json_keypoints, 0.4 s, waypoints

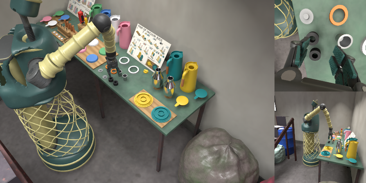R 558 119 90, 1 0 -100, 98 19 2, 62. Base. Camera 471 -1505 1665, 12 65 -75, 98 -19 -1
{"arm": {"points": [556.3, 118.4, 210.5, 517.7, 110.9, 89.8, 598.5, 126.9, 91.1]}, "base": [0.0, 0.0, 0.000]}

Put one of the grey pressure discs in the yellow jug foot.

{"arm": {"points": [469.7, 237.5, 211.0, 431.0, 224.8, 90.8, 508.8, 251.8, 91.1]}}
